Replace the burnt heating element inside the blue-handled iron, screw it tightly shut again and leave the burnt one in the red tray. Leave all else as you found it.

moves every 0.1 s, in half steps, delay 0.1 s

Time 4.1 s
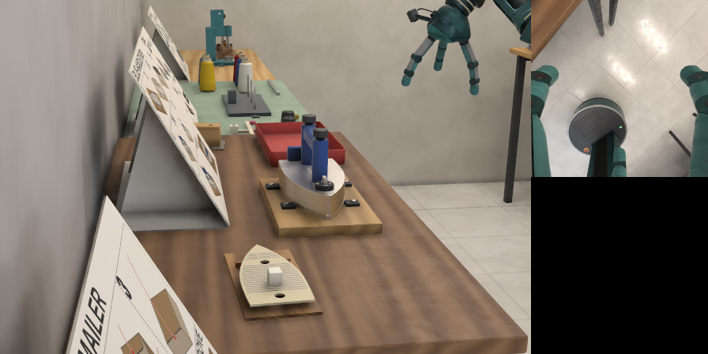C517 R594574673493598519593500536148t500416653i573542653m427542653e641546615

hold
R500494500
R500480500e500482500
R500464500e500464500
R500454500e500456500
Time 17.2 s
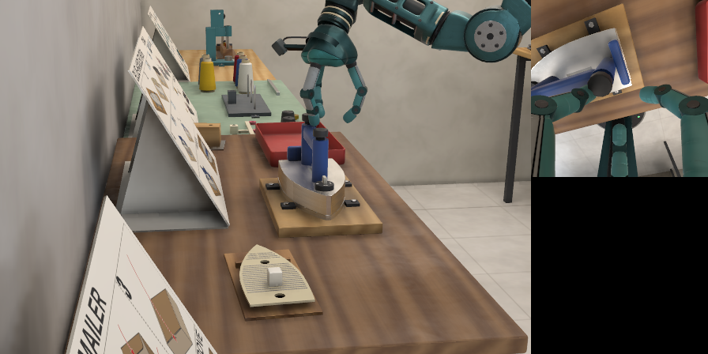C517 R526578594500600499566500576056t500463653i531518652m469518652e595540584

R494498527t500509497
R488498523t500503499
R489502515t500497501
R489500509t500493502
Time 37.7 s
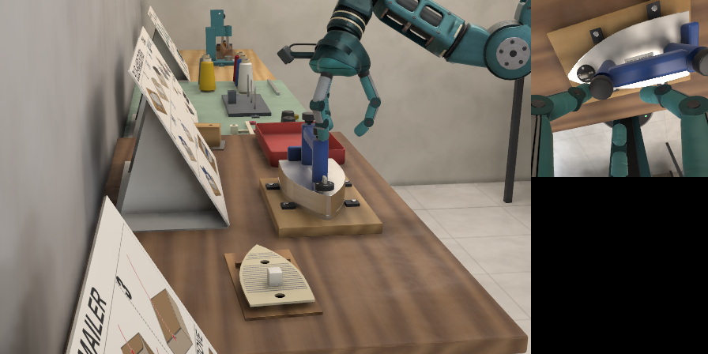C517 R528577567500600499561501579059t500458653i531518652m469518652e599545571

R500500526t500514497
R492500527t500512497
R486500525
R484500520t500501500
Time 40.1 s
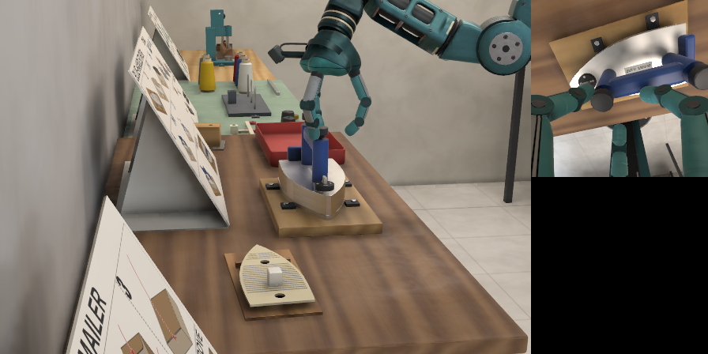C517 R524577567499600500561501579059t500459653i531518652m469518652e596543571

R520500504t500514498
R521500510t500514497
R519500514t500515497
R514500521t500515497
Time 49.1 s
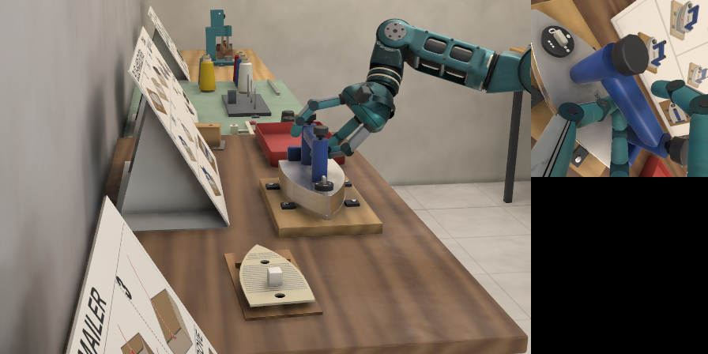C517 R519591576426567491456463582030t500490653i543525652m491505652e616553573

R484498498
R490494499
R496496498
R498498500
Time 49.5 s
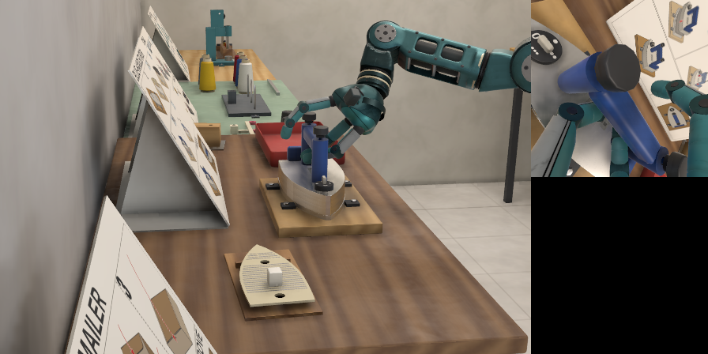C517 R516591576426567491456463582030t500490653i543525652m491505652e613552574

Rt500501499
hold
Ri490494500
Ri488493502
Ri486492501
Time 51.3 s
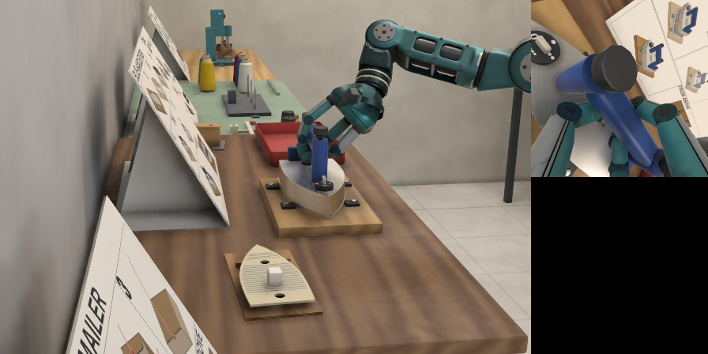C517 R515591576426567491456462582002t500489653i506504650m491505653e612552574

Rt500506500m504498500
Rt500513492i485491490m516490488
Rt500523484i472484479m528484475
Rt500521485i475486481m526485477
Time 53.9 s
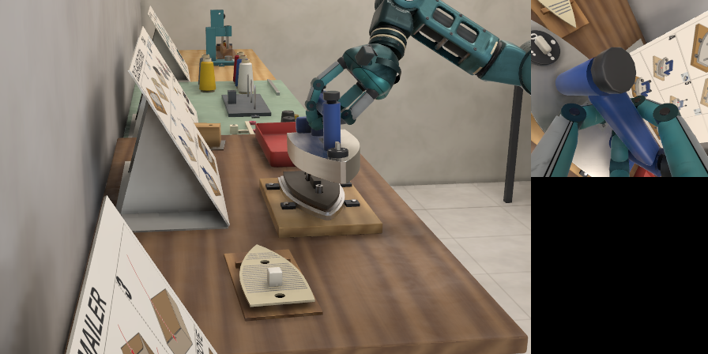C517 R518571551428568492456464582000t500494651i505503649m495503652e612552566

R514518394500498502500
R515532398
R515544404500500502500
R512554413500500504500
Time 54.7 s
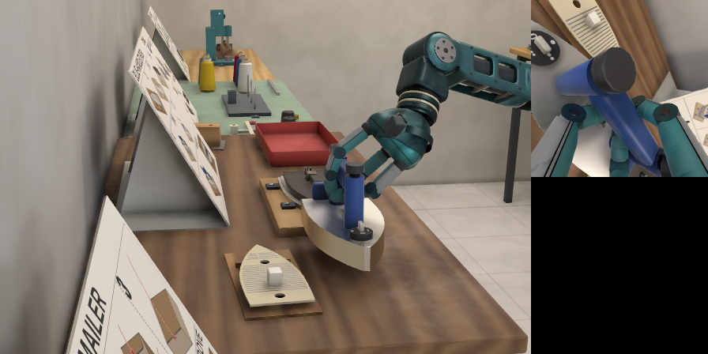C517 R523590513426566492458462582000t500494651i505503649m495503652e620555554

R501534494
R500522500
R500512502
R502506502
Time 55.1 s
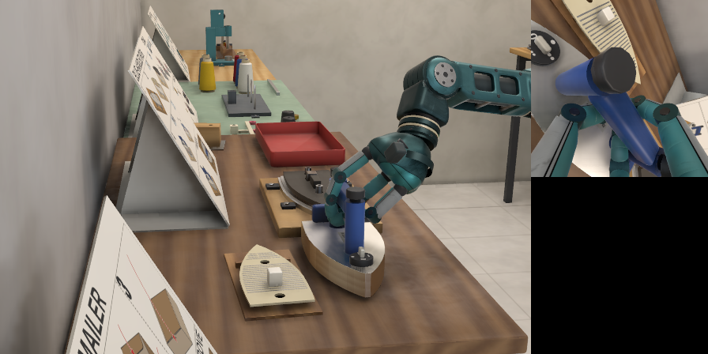C517 R523597511426566492457462582000t500494651i505503649m495503652e620555554

hold
R502502500500500500500
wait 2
Rt500513492i480488484m523487481
Rt500492502i509505500m493504503
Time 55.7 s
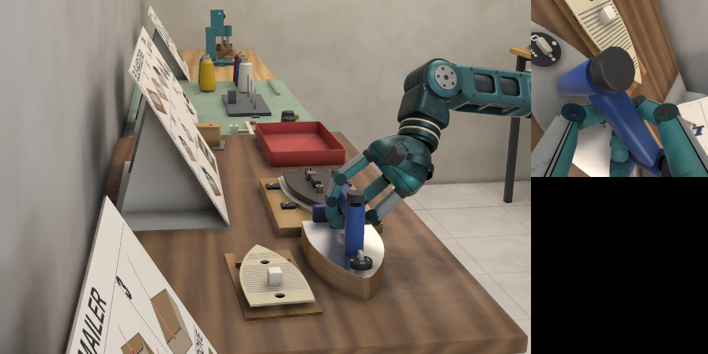C517 R523598511425566492457462582000t500494651i506503649m495503652e620555554

Rt500490502m490506504
Rt500489502i510506499m488507504
Rt500498501i512507501m497502501
Rt500504499i516509503m503498498
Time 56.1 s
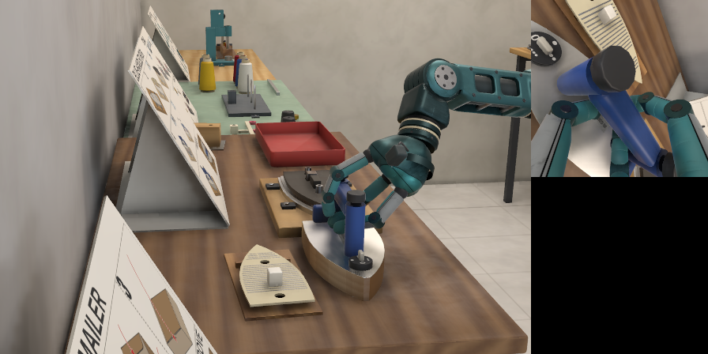C517 R523598511425566492457462582017t500483653i515508648m486508655e620555554

Rt500506499i518511504m506497497
Ri519511503
R498500500t500502500i516509501
hold
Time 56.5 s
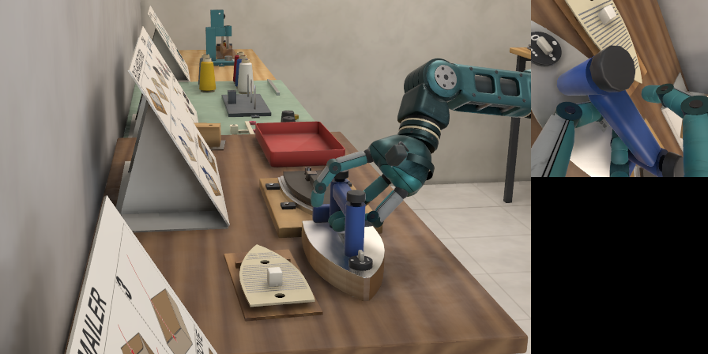C517 R523598511425566492457462582026t500489652i536521652m491505653e620555554

Ri505503500
hold
hold
R504500502
R506502501
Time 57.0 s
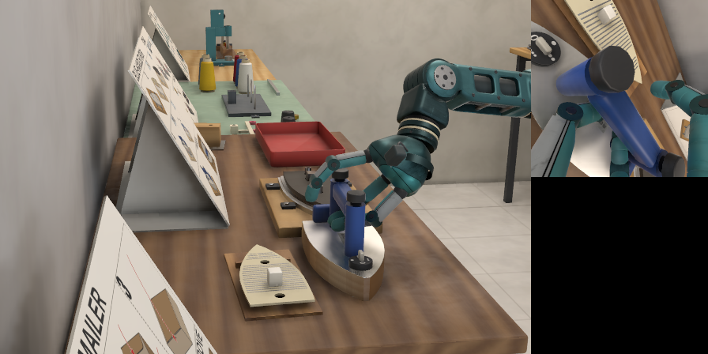C517 R523598511425566492457462582030t500489652i543525652m491505652e620555554

R512500501
R518496502
R528488503
R535480505
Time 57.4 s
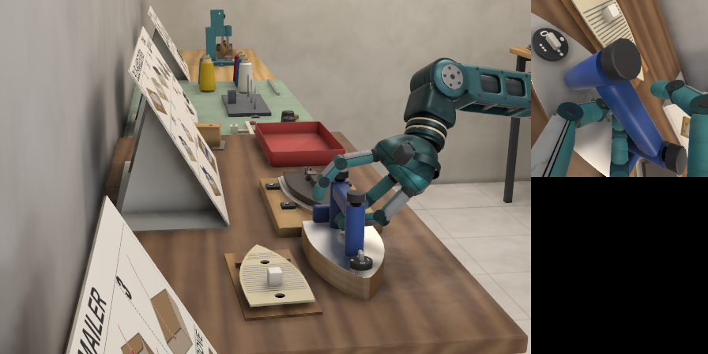C517 R526597512425566492457462582030t500489652i543525652m491505652e623555555

R541472508504496502500
R543468514508492503500
R543470530521480506500
R543476546535468509500
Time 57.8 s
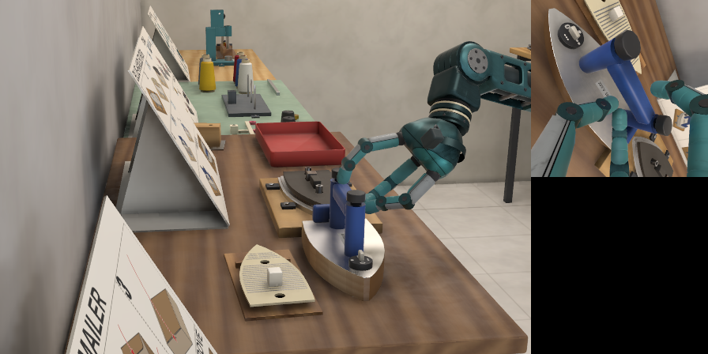C517 R536591514425565491454457578030t500489652i543525652m491505652e630557557

R538482559549456509500
R531488569561446512500
R521492574567444512500
R513496573571444509500
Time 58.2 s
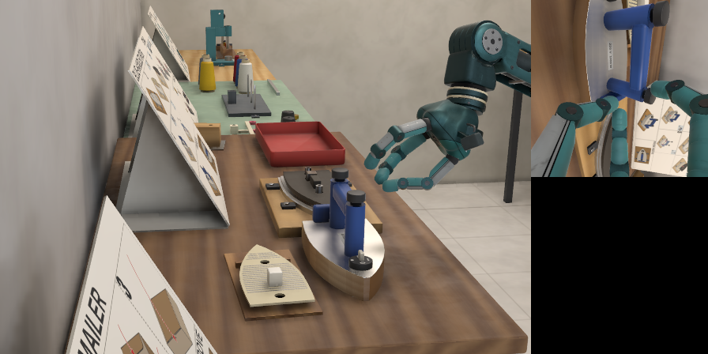C517 R543587528423562489438430535030t500489652i543525652m491505652e636558560

R502498568573444505500
R492498565574444501500
R484500562574444495500
R475502559573444489500
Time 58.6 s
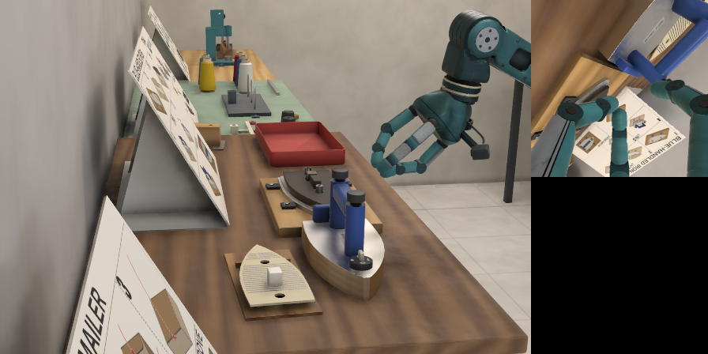C517 R544587542425566490440427467030t500489652i543525652m491505652e636558561

R467502555569442483500
R463502552566438478500
R457504550562436472500
R452506549555434467500
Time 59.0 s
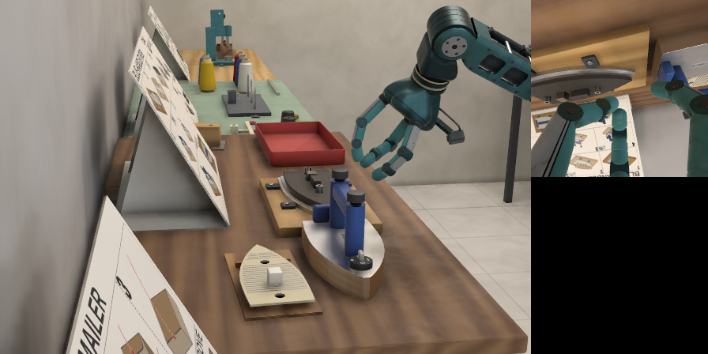C517 R537588554439579495461464415030t500489652i543525652m491505652e627557559

R448506545547430463500
R444508543540428460500
R444510543532426459500
R444510541524426458500
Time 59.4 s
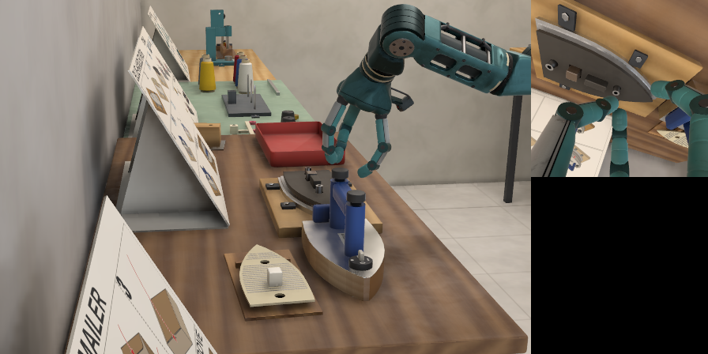C517 R527590564467594498507500400030t500489652i543525652m491505652e612552558

R447510537517430462500
R455510530511440467500
R468508521506458477500
R481504512503474488500
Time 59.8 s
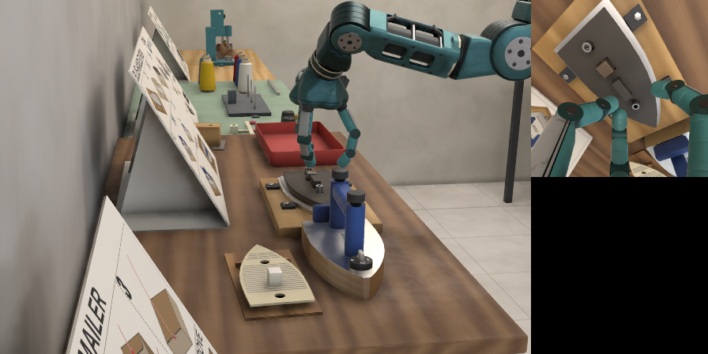C517 R517592572496600499553502416030t500489652i543525652m491505652e596544560

R492502505501488494500
hold
hold
hold
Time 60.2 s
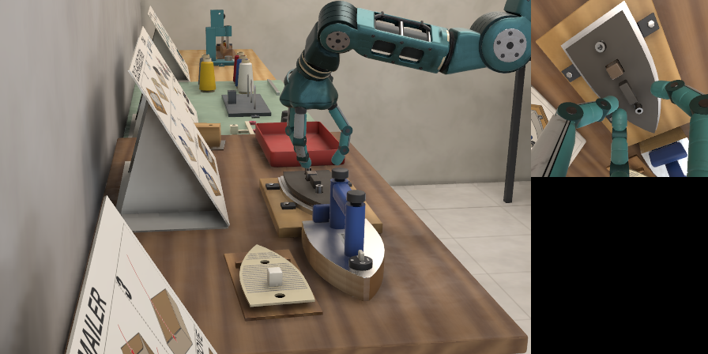C517 R516593573500600500560500420030t500489652i543525652m491505652e592541561

R498512502t500503500i498499500m502499500
R498526502t500505500i496498500m504497500
R498530502t500505500i496498500
R500528500500500502500t500504500i496498500m504498500
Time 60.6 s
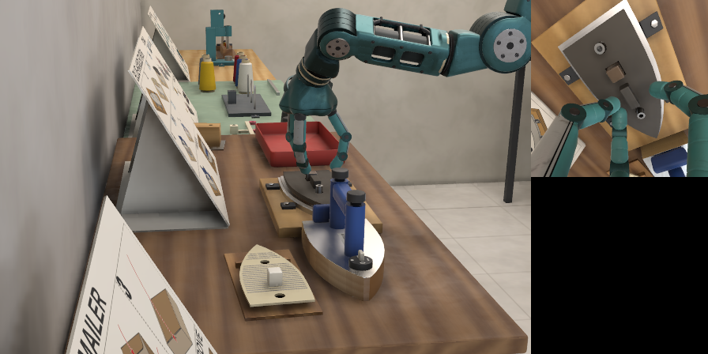C517 R516596573500600500560500420026t500492653i541523652m492504653e592541561

R502522500i496498500
R504516500i496498500
R504510502i496498500
R504506502i496498500
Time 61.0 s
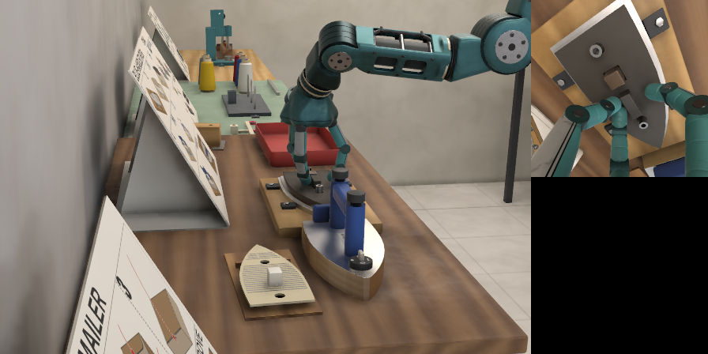C517 R516601573499600500560500420022t500493654i536521652m493504654e593542561

Ri496498500
R502502500i496498500
Ri496498500
Ri496498500
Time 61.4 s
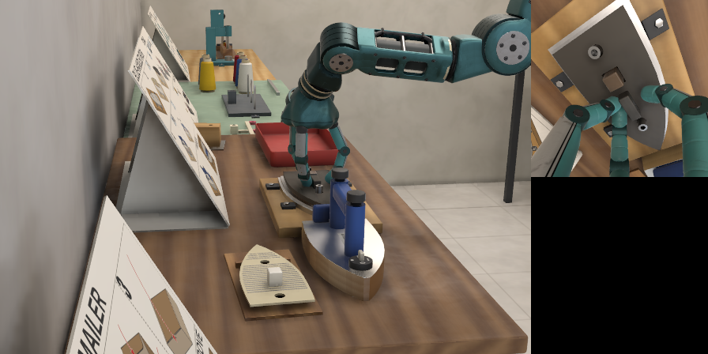C517 R516601573499600500560500420018t500493654i532518652m493504654e593542561

Ri496498500
Ri496498500
Ri496498500
Ri496498500
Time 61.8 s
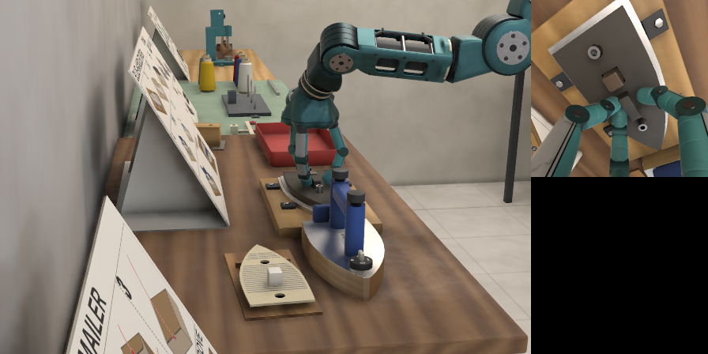C517 R516601573499600500560500420015t500493654i527516652m493504654e593542561

Ri496498500
Ri496498500
Ri496498500
Ri496498500
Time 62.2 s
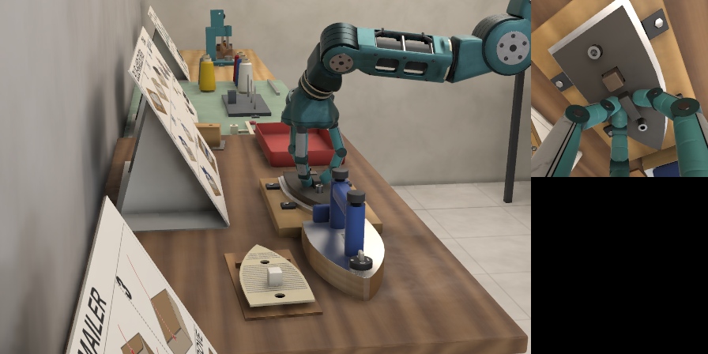C517 R516601573499600500560500420011t500493654i523513652m493504654e593542561

Ri496498500
Rt500510494i491495496m512493492
R502498500t500523485i475486485m528484477
R500494500t500534474i463479470m540477459
R498484500t500536471i461477466m541476454
R498474500i462478468
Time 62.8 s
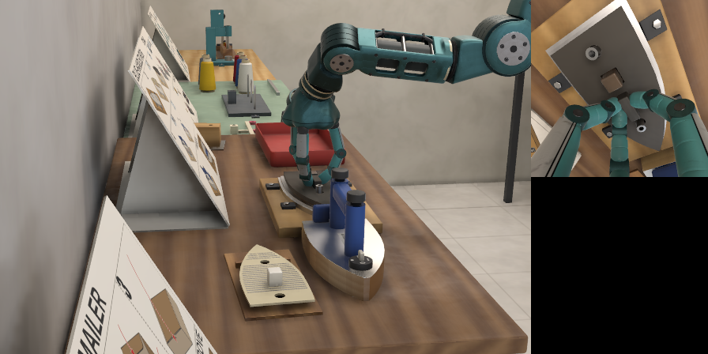C517 R517601573500600500560500420006t500495653i519511651m495503653e594542561

R500468500m541477455
R500464500
R500468500
R500474500
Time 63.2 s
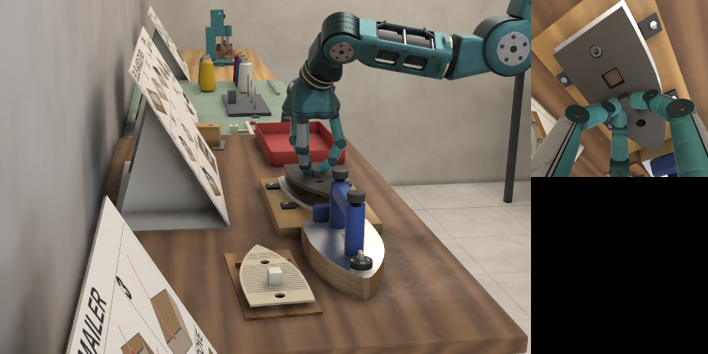C517 R517596573500600500560500420005t500495653i518511651m495503653e594542561

R500482500
R500486500
hold
hold
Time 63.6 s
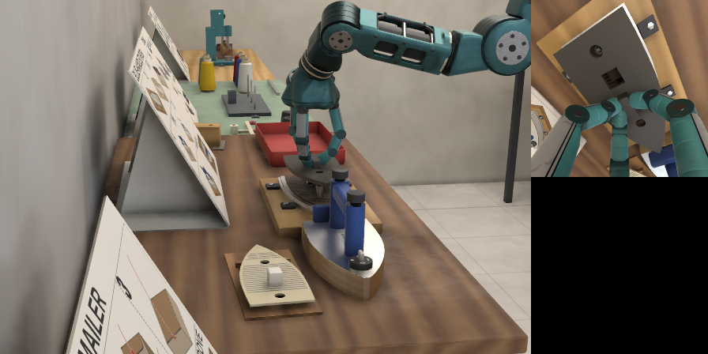C517 R516592573499600500560500420005t500495653i518511651m495503653e593542561

hold
R509490493
R521482484498502502500
R539476470499502506500
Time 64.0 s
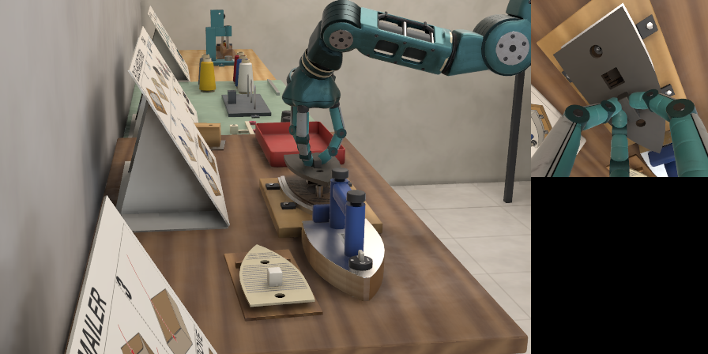C517 R517592573499600500560500420005t500495653i518511651m495503653e594542561

R556470459499502510500
R573468447497504512500
R583468438497504512500
R586476434495502511500
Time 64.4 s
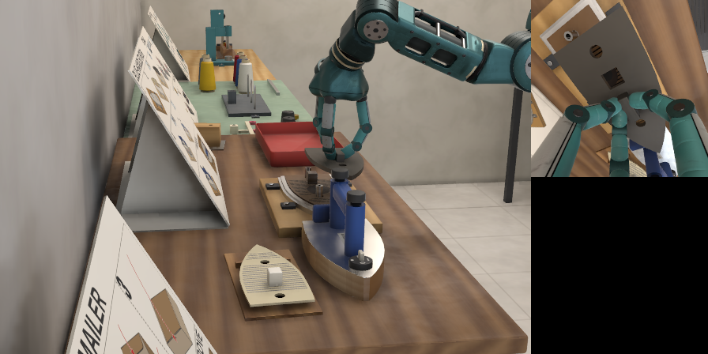C517 R528586564492600498558503419005t500495653i518511651m495503653e606549558

R586482432495500509500
R583488426495498507500
R579494420494496505500
R570504413496494502500
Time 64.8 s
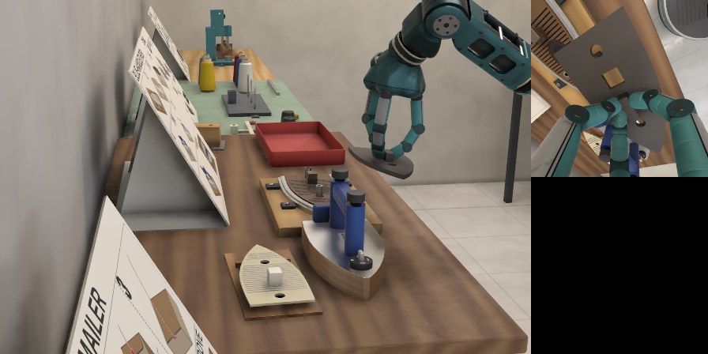C517 R546583548484599495558505418005t500495653i518511651m495503653e622555556

R558510408498494498500
R541518404499494494500
R525526399501494492500
R508534397505496489500
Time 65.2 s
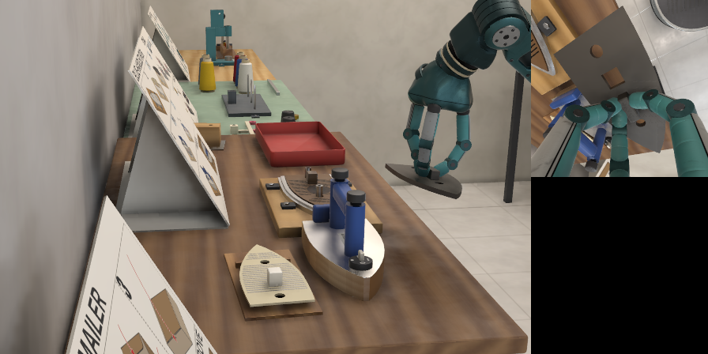C517 R559585528484598493561505421005t500495653i518511651m495503653e629557553

R494538398507500489500
R485544405509502489500
R480548417509504489500
R482550437505504493500
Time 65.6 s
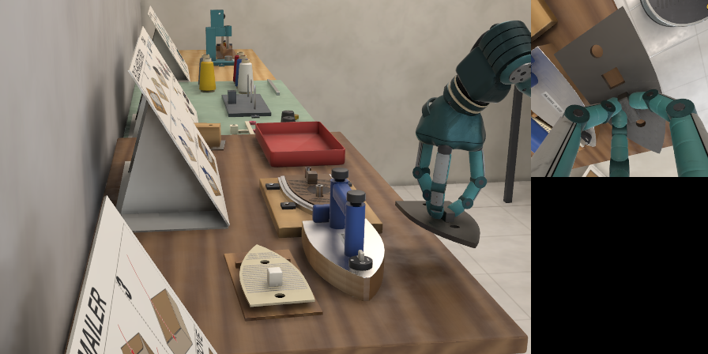C517 R559595507491600498562504422005t500495653i518511651m495503653e621552540

R486548457504502496500
R492540477
R497528490
R500518498500500500500
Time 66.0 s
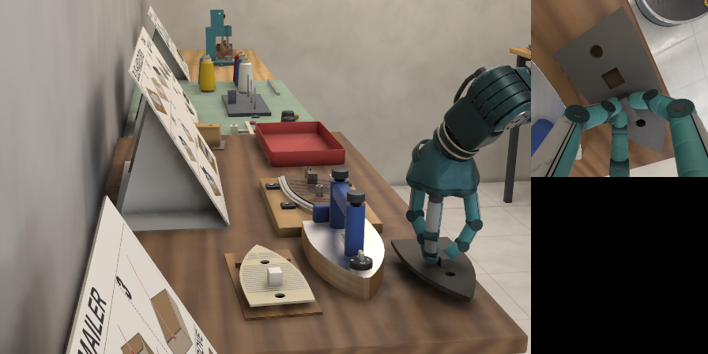C517 R555606496495600503561505421005t500495653i518511651m495503653e613546530

R500508500
R500502502
R500500502
hold
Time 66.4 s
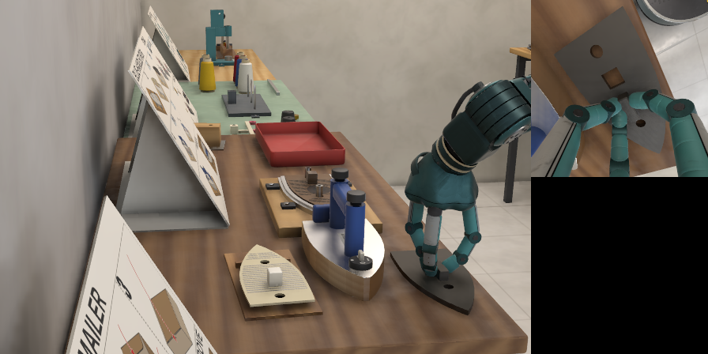C517 R555610496495600503561505421005t500495653i518511651m495503653e613545529

hold
R500502502t500500498i495497496m510494492
Rt500495500i510506498m496502500
Ri509505497
Ri509505497
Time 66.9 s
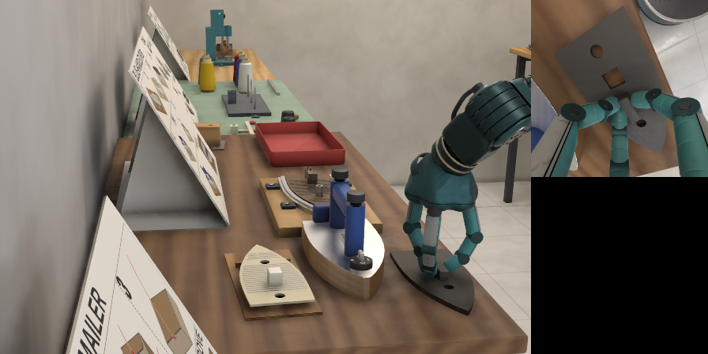C517 R555610496495600503561505421012t500491652i523513649m493504652e613545529

R502500500i515509501m498501500
Ri510506503m497502501
Ri506503503
hold
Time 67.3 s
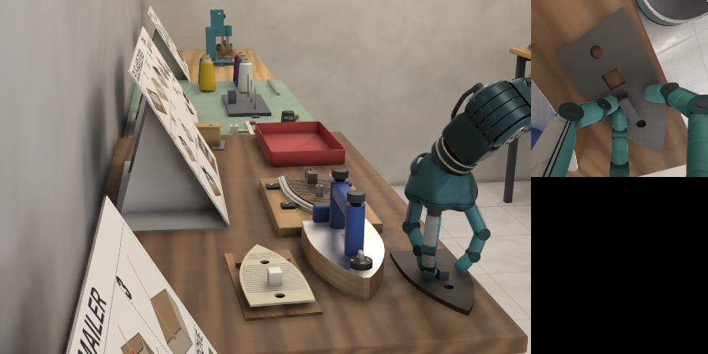C517 R555610496495600503561505421025t500490653i537521650m491505652e613545529

hold
R500498500i499499501
R498496500i498499501m500500501
R498486500t500501499m501499500
R496474502498500502500i500500499
R497464514495500509500i501501500
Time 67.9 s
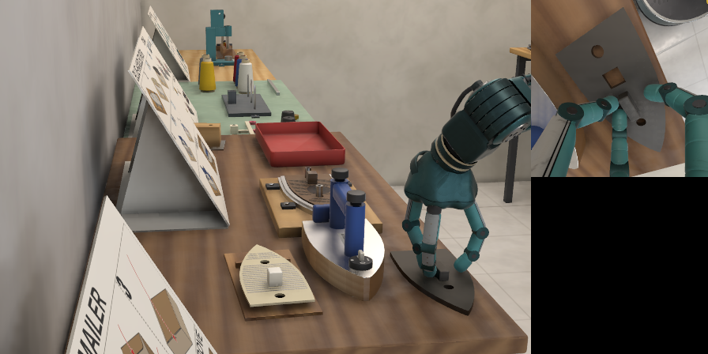C517 R555608496495600503561505421025t500490652i535520652m490506653e613545529

R501458528490500517500t500499501
R501460550481500532500i501501501
R499462572476500546500
R494466591475500557500
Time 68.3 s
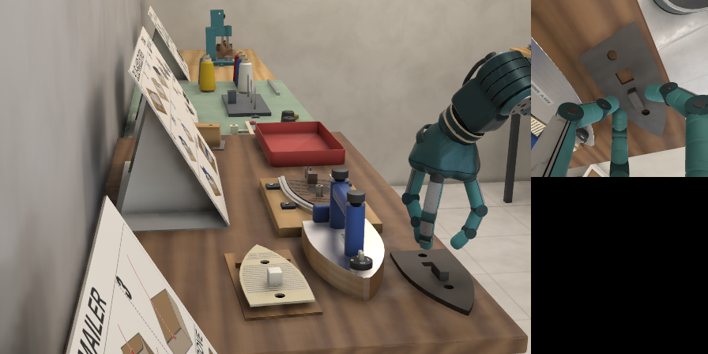C517 R554600502481598494560507420026t500490653i536521652m491505653e621552539

R488468604476502565500
R480472608484504562500
R470478609493506555500
R460484606504510538500
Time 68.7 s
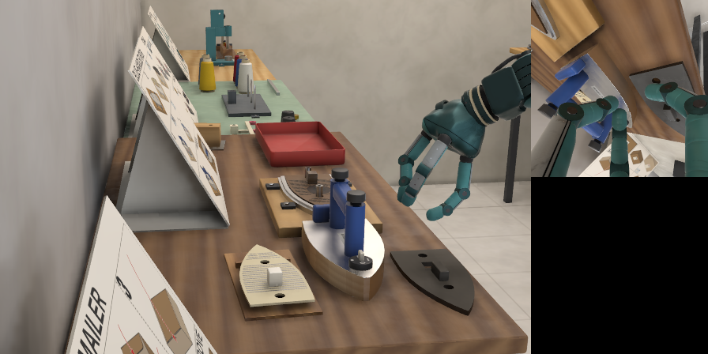C517 R551592523442579480553519418026t500489653i537521652m491505653e643558562

R453488603512512521500
R443492600516510502500
R437496598519510484500
R431498597519508466500
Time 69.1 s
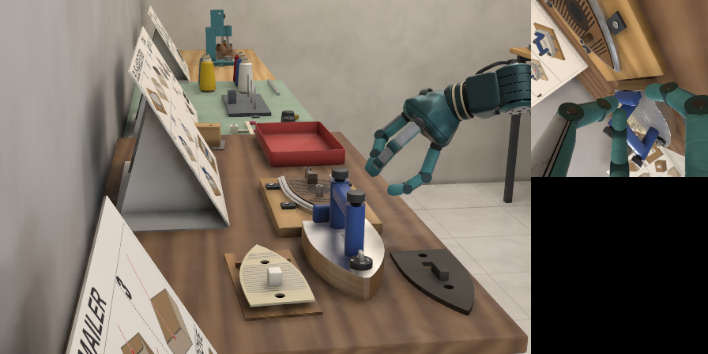C517 R540589546428569489544533416026t500489653i537521652m491505653e649558565

R426502593517504450500
R424508589512500439500
R423510584508498433500
R432512573504496435500
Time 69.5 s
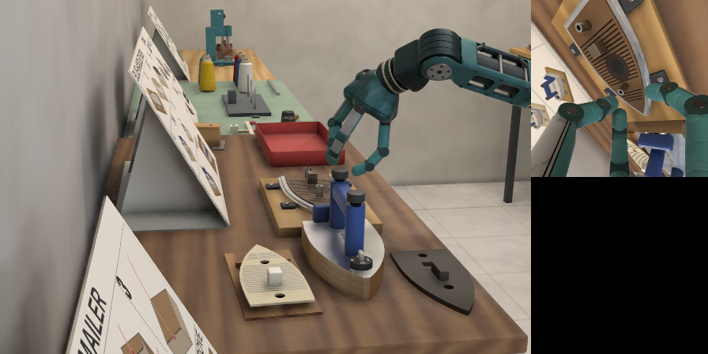C517 R526590567456590500552525418026t500489653i537521652m491505653e624556561

R445512559501496446500
R466508541499498464500
R482504522498500480500
R495502509501500490500
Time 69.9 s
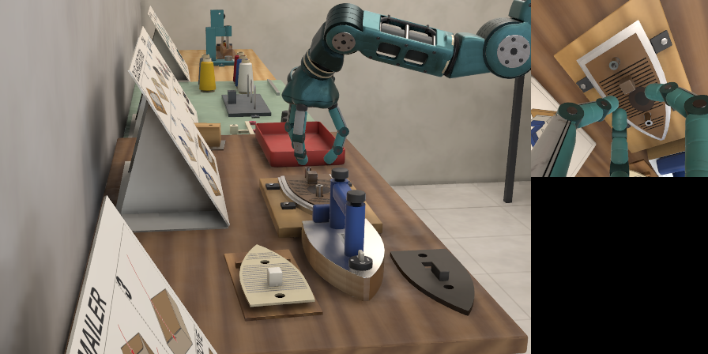C517 R515593580495600500560503420026t500489653i537521652m491505653e594542564

hold
hold
hold
R498514500t500503499i498499500m503498499
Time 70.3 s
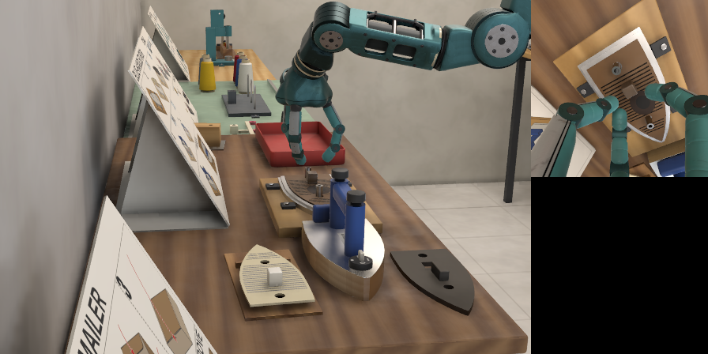C517 R514594581500600500560500420026t500489653i537521652m491505653e590540565

R500526500t500506499i496498500m505497499
R500530500500498500500t500505500m505497500
R500528500t500504500i496498500
R502522500i496498500
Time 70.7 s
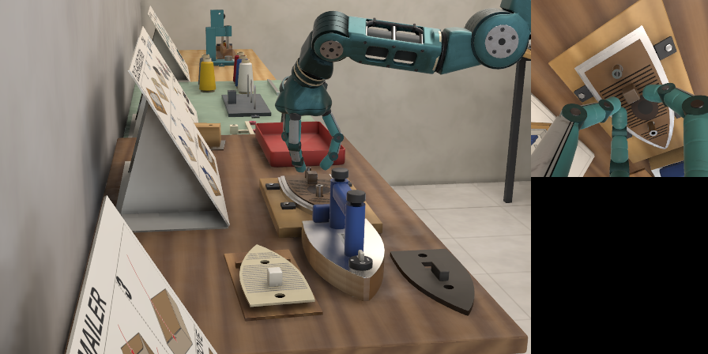C517 R514598581500600500560500420020t500493653i534520652m493504653e591540565

R504518502i496498500
R504512502i496498500
R504506502i496498500
Ri496498500
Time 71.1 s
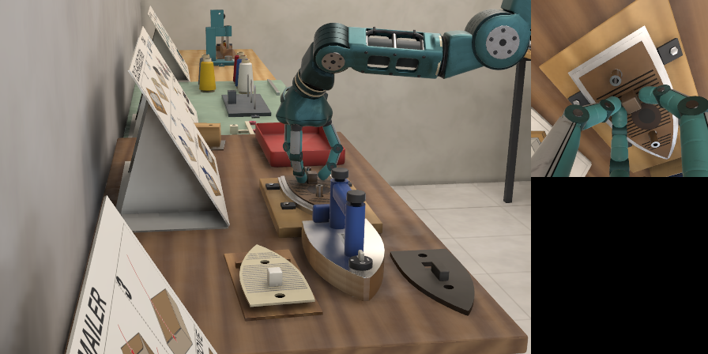C517 R514602581500600500561500421016t500493654i530517652m493504654e591540565

Ri496498500
Ri496498500
Ri496498500
Rt500508496i493496498m511494494
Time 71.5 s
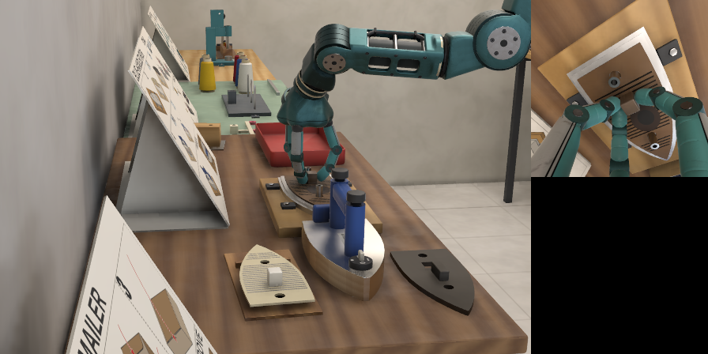C517 R515602582500600500561500420013t500493654i525515653m493504654e591541565

Rt500518490i482489491m523487484
Rt500525484i473484484m531482474
hold
Rt500524484
hold
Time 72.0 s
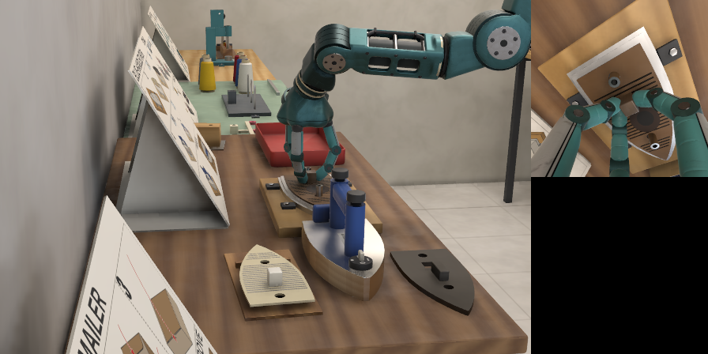C517 R515602582500600500561500420009t500494653i522513651m495503654e591541565

R502496500
R502492500
R500486500
R500480500
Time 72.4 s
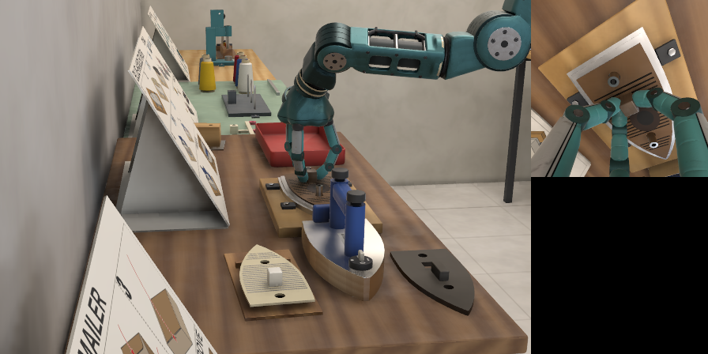C517 R515602581500600500561500420009t500494653i522513651m495503654e592541565

R500476500
R500474500
R500476500
R500480500t500527482i472484483m533481470
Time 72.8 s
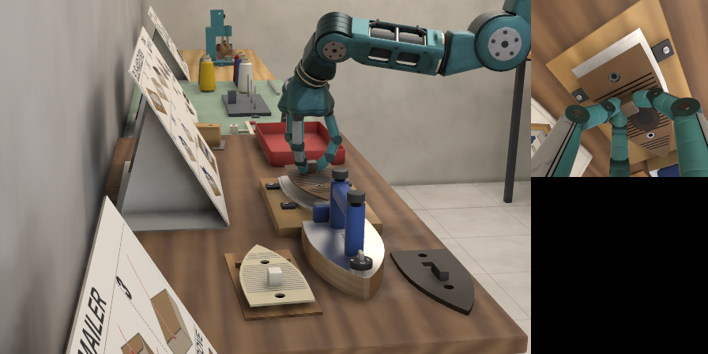C517 R515597581500600500561500420009t500494653i522513651m495503654e592541565

R500486500t500529479i468482480m536479466
R500490500t500532476i466480476m538478461
hold
hold
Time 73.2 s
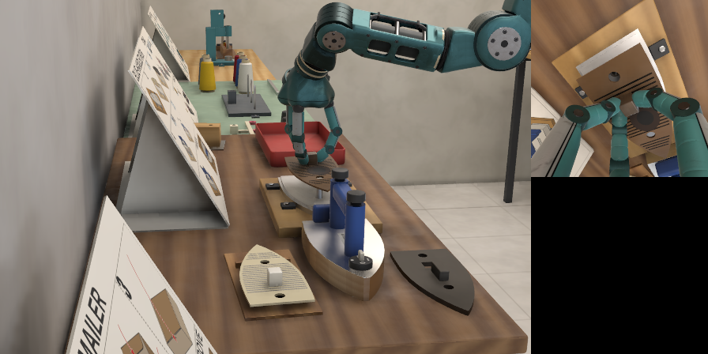C517 R515594581500600500561500420008t500495653i522513651m495503653e592541565

hold
R505494510498502500500
R510488521
R522482540500504500500
